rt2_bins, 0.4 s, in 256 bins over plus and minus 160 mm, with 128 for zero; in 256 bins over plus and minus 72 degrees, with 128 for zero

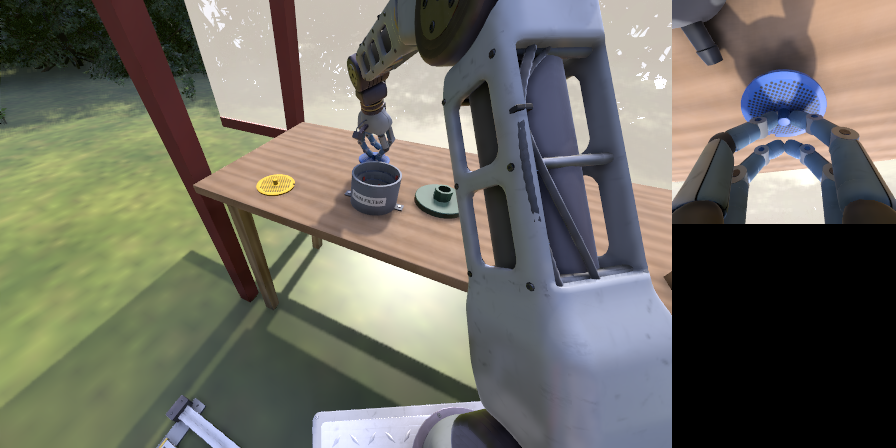R 1038 16 64, 28 -25 -93, 66 75 0, 10, tips 18 -12 146, 18 13 146, -18 7 144, -18 -7 144. Base. Head -3 42. Camera 333 186 394, 74 -4 -67, -5 -100 0

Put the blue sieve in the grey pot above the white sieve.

0 127 128 131 128 128 129 255 128 128 128 128 128 128 128 128 128 128 128 128 128 128 128 128 128
